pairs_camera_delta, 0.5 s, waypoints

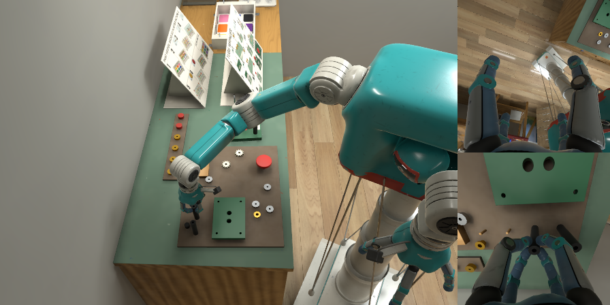R -117 184 1263, 6 62 78, -75 54 -37, 15, tips 0 -13 124, 14 0 124, 0 15 124, -14 0 124. L 313 204 662, 6 63 77, -87 -34 35, 126, tips 0 73 123, 73 0 123, 0 -73 123, -73 0 123. Base. Camera 1165, -6 -63 -77

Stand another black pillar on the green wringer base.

R: position x=-1 y=-6 z=-8 rotation rx=-0.2 ry=+0.2 rz=+0.5 grip=-15 thumb thumb_x=+0 thumb_y=+11 thumb_z=-6 index index_x=-15 index_y=+0 index_z=-8 middle middle_x=+0 middle_y=-16 middle_z=-8 ring ring_x=+14 ring_y=+0 ring_z=-8 | L: position x=-1 y=+0 z=+0 | base forward=-1 left=+0 turn_left=+0.0
